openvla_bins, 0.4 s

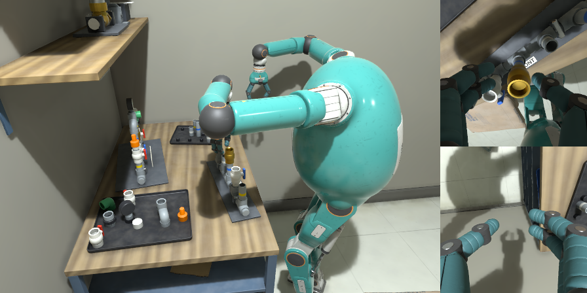R 188 -231 1506, 2 87 49, -100 4 -4, 38, tips 0 -28 145, 12 27 147, -12 27 146. L 11 0 1136, 2 89 46, 45 -42 79, 47, tips 0 32 145, 12 -32 146, -12 -31 146. Base. Camera 745, -3 -87 -49

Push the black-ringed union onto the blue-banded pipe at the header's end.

128 128 128 128 128 128 75 128 128 128 128 128 128 128 128 128 93 122 123 134 129 126 96 128 128 128 128 128 128 128 128 128 128 128 128
